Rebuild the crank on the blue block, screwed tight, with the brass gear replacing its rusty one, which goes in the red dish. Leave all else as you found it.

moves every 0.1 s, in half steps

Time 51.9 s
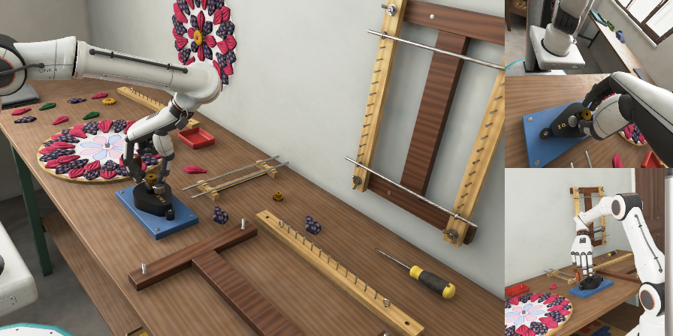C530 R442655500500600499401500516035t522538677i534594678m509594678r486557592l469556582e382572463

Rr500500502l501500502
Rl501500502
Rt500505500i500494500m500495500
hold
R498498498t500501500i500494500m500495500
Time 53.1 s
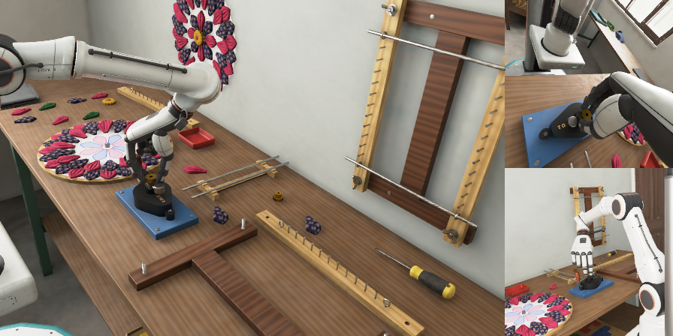C530 R442655500500600500401500515022t522541677i534583678m509584678r486557593l470556584e381572462

Rt501515496i499492497m500494497r500500496l501500496
Rt501514497i499492498r500500496l501501496
R498498498500480498500r500500496l501501496
R498496498500444498500r500501496
R498496498500416498500t501515496i498492497r500501496l500501497
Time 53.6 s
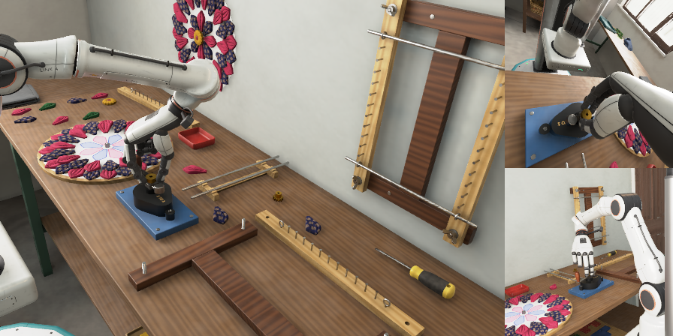C530 R442655500501600501400501496021t521541677i534583678m509584678r486557586l470557577e382572464

R498498498500404500500t502517495i498491497m500493497r499501496l500501497
R498498498498398500500t502520494i498490496m499492496r499501496l500501497
R500498500496396499500l500501497
R500496500496402497500t502519495r500502498
R498496500498438500500m500492497l500501499
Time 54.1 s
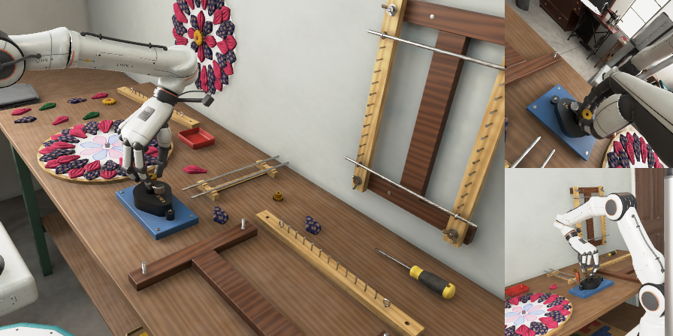C530 R443654500500600502443502418020t521542676i534582678m508584677r486559581l469559573e374571470

R498496500498478500500
Rr499502499
hold
R498498498500500500500
hold
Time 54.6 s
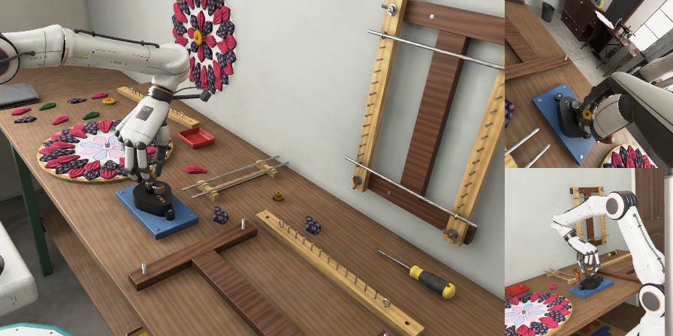C530 R443654500500600501452501412020t521542676i534582678m509584678r485561580l469560572e373570470

hold
R498494498
R498490498
R498488500
R498490500
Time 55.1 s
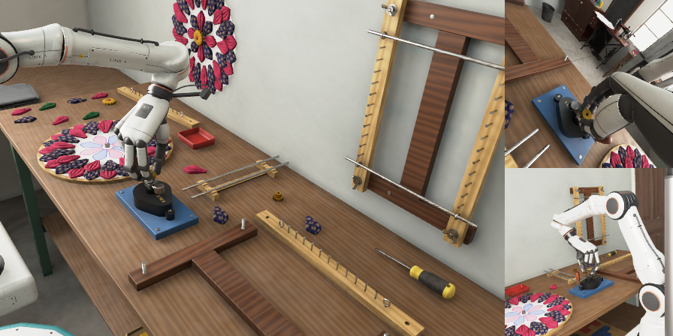C530 R442652500500600501452501412020t521542676i534582678m509584678r485561580l469560572e373570470

R498492498
hold
hold
hold
R491488495
R479482491
